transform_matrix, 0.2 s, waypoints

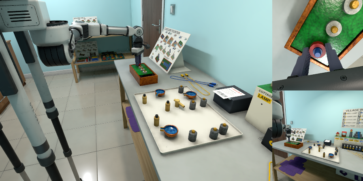R 715 360 870, 0 0 -100, -73 -69 0, 32. Base. Camera 315 -689 1262, 29 83 -48, 93 -35 -4
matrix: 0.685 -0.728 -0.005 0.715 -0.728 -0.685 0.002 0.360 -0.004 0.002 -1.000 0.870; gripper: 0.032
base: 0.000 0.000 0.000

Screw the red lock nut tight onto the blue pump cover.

matrix: 0.246 -0.969 -0.003 0.716 -0.969 -0.246 0.004 0.359 -0.004 0.002 -1.000 0.869; gripper: 0.020
